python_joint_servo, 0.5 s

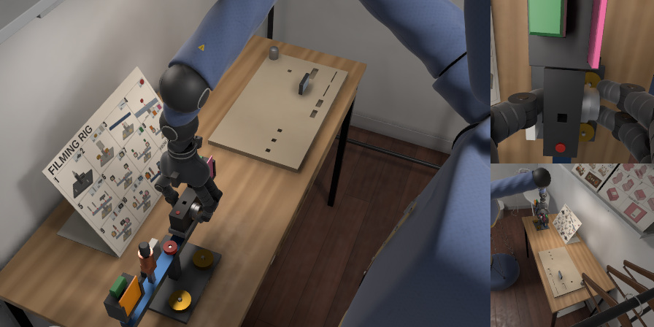R joints 114 11 -116 116 -61 13 -4, 607 79 181, -1 0 -100, -95 -30 1, 46, tips 0 -35 176, 15 34 178, -15 34 177. Torso joints 714. Base. Camera 21 590 1156, 43 -52 -73, -77 -64 0
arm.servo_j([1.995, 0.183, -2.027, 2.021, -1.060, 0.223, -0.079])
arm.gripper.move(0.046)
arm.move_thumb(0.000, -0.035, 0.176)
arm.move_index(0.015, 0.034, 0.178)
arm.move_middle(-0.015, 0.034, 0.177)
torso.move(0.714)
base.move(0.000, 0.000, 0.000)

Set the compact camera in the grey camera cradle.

arm.servo_j([1.995, 0.184, -2.027, 2.023, -1.060, 0.222, -0.077])
arm.gripper.move(0.055)
arm.move_thumb(0.000, -0.040, 0.176)
arm.move_index(0.015, 0.040, 0.178)
arm.move_middle(-0.015, 0.039, 0.178)
